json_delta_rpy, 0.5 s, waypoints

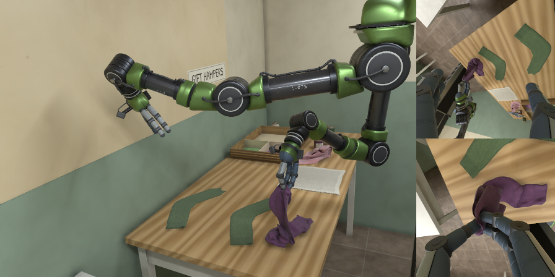R 346 152 989, 6 27 -96, -22 -94 -27, 0, tips 0 -15 142, 12 0 144, -12 -1 146. L 717 334 1216, -42 -22 -88, 76 -61 -21, 126, tips 0 75 145, 12 -74 146, -12 -74 146. Base. Camera 38 1169 1500, 49 -82 -29, -87 -48 -8

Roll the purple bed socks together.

{"right": {"position": {"x": 11.6, "y": 40.8, "z": 70.0}, "rotation": {"roll": 6.6, "pitch": -1.4, "yaw": 1.8}, "thumb": {"thumb_x": 0.0, "thumb_y": 17.6, "thumb_z": -7.9}, "index": {"index_x": 0.0, "index_y": -14.1, "index_z": -7.9}, "middle": {"middle_x": 0.0, "middle_y": -16.9, "middle_z": -10.2}}, "left": {"position": {"x": 0.0, "y": -0.1, "z": 0.1}, "thumb": {"thumb_x": 0.0, "thumb_y": -0.4, "thumb_z": -0.1}, "index": {"index_x": 0.0, "index_y": 0.1, "index_z": 0.1}, "middle": {"middle_x": 0.0, "middle_y": -0.1, "middle_z": 0.0}}, "base": {"forward": 0.1, "left": 0.2, "turn_left": 0.0}}
